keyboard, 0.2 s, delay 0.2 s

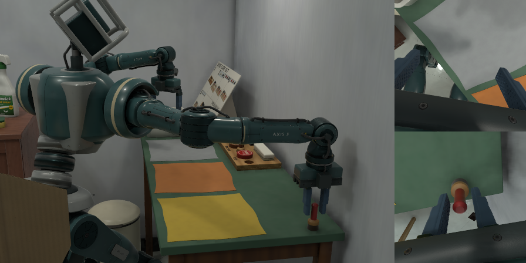R 308 528 1064, 0 100 1, 98 0 18, 32. L -116 429 1710, 0 100 0, 82 0 -57, 110. Base. Camera 584, 0 29 96, 100 -1 0

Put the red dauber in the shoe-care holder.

-
